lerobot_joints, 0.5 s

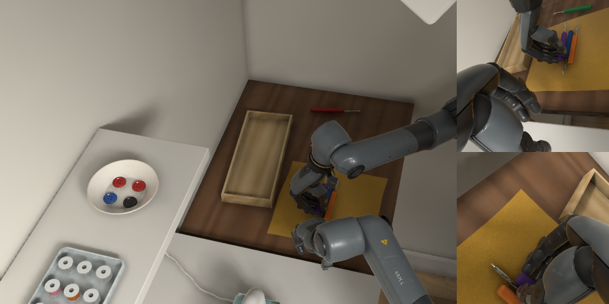R joints 17 16 -41 101 13 -90 41, 487 -53 26, -36 -4 -93, 93 10 -36, 10, tips 17 30 124, 24 57 125, 6 56 125, -13 55 121. L joints 7 64 -33 135 53 -55 4, 436 147 120, -1 -1 -100, -61 79 0, 34, tips 16 -21 123, 26 -72 124, 6 -72 125, -15 -72 121. Torso joints 711. Base. Camera 289 951 1275, 27 -65 -71, -95 -31 -8
{"right_j1.pos": 17.5, "right_j2.pos": 15.8, "right_j3.pos": -41.0, "right_j4.pos": 100.5, "right_j5.pos": 13.0, "right_j6.pos": -90.0, "right_j7.pos": 41.3, "right_grip.pos": 10, "right_thumb_x.pos": 16.9, "right_thumb_y.pos": 30.3, "right_thumb_z.pos": 123.6, "right_index_x.pos": 24.4, "right_index_y.pos": 57.4, "right_index_z.pos": 124.7, "right_middle_x.pos": 5.6, "right_middle_y.pos": 56.1, "right_middle_z.pos": 124.9, "right_ring_x.pos": -13.2, "right_ring_y.pos": 54.5, "right_ring_z.pos": 121.1, "left_j1.pos": 7.0, "left_j2.pos": 63.9, "left_j3.pos": -32.8, "left_j4.pos": 134.9, "left_j5.pos": 52.7, "left_j6.pos": -54.8, "left_j7.pos": 4.2, "left_grip.pos": 36, "left_thumb_x.pos": 16.2, "left_thumb_y.pos": -21.2, "left_thumb_z.pos": 123.5, "left_index_x.pos": 25.8, "left_index_y.pos": -71.6, "left_index_z.pos": 124.4, "left_middle_x.pos": 5.6, "left_middle_y.pos": -72.1, "left_middle_z.pos": 124.8, "left_ring_x.pos": -14.9, "left_ring_y.pos": -72.5, "left_ring_z.pos": 120.7, "t1.pos": 711.2, "forward.pos": 0.0, "left.pos": 0.0, "turn_left.pos": 0.0}

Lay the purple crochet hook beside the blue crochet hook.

{"right_j1.pos": 17.4, "right_j2.pos": 16.4, "right_j3.pos": -38.8, "right_j4.pos": 104.0, "right_j5.pos": 12.7, "right_j6.pos": -94.1, "right_j7.pos": 42.7, "right_grip.pos": 35, "right_thumb_x.pos": 16.9, "right_thumb_y.pos": 18.3, "right_thumb_z.pos": 123.5, "right_index_x.pos": 25.6, "right_index_y.pos": 72.4, "right_index_z.pos": 124.6, "right_middle_x.pos": 5.6, "right_middle_y.pos": 72.4, "right_middle_z.pos": 124.9, "right_ring_x.pos": -14.5, "right_ring_y.pos": 69.2, "right_ring_z.pos": 121.0, "left_j1.pos": 7.0, "left_j2.pos": 63.9, "left_j3.pos": -32.8, "left_j4.pos": 134.9, "left_j5.pos": 52.7, "left_j6.pos": -54.8, "left_j7.pos": 4.2, "left_grip.pos": 35, "left_thumb_x.pos": 16.3, "left_thumb_y.pos": -21.3, "left_thumb_z.pos": 123.5, "left_index_x.pos": 25.8, "left_index_y.pos": -70.9, "left_index_z.pos": 124.6, "left_middle_x.pos": 5.6, "left_middle_y.pos": -71.4, "left_middle_z.pos": 124.5, "left_ring_x.pos": -14.9, "left_ring_y.pos": -72.1, "left_ring_z.pos": 120.9, "t1.pos": 711.1, "forward.pos": 0.1, "left.pos": 0.0, "turn_left.pos": 0.0}
